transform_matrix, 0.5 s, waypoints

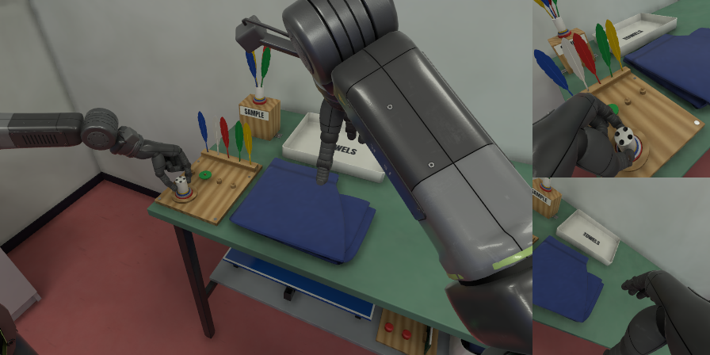R 456 -241 332, 0 0 -100, 100 0 0, 96, tips 15 -12 123, 21 106 124, 4 106 125, -13 107 122, -28 104 102. L 498 174 54, -5 -40 -91, -99 16 -1, 13, tips 14 -28 124, 16 -68 126, 6 -45 62, -10 -43 56, -22 -41 51. Base. Camera 82 -363 608, 64 42 -64, 54 -84 -1
right matrix: 0.000 1.000 -0.003 0.456 1.000 0.000 0.000 -0.241 0.000 -0.003 -1.000 0.332; gripper: 0.096; thumb: 0.015 -0.012 0.123; index: 0.021 0.106 0.124; middle: 0.004 0.106 0.125; ring: -0.013 0.107 0.122; little: -0.028 0.104 0.102
left matrix: -0.155 -0.986 -0.053 0.498 -0.902 0.163 -0.401 0.174 0.404 -0.015 -0.915 0.054; gripper: 0.013; thumb: 0.014 -0.028 0.124; index: 0.016 -0.068 0.126; middle: 0.006 -0.045 0.062; ring: -0.010 -0.043 0.056; little: -0.022 -0.041 0.051
base: 0.000 0.000 0.000

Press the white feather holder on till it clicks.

right matrix: 0.000 1.000 -0.001 0.455 1.000 0.000 0.000 -0.242 0.000 -0.001 -1.000 0.332
left matrix: -0.172 -0.985 -0.011 0.487 -0.929 0.166 -0.332 0.152 0.329 -0.047 -0.943 0.062; gripper: 0.025; thumb: 0.015 -0.019 0.124; index: 0.015 -0.074 0.125; middle: 0.006 -0.044 0.073; ring: -0.010 -0.041 0.063; little: -0.022 -0.039 0.057
base: 0.000 0.000 0.001
